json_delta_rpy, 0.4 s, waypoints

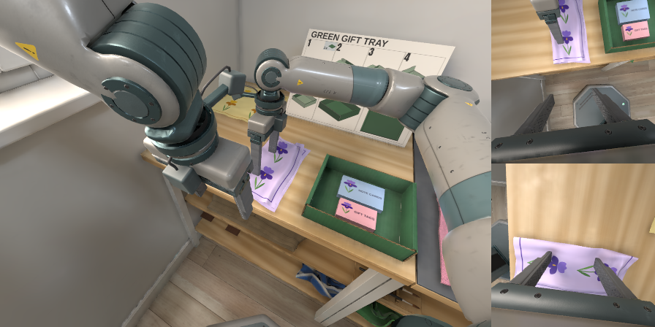R 564 -148 17, -1 0 -100, 77 -64 -1, 100. L 359 -12 132, 18 -15 -97, -63 -78 0, 90. Base. Head -10 45. Camera 135 -15 447, 69 -12 -71, -17 -98 0

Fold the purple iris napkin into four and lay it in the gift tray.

{"right": {"position": {"x": -0.3, "y": -0.9, "z": -2.3}}, "base": {"forward": -0.1, "left": 0.0, "turn_left": 0.0}}
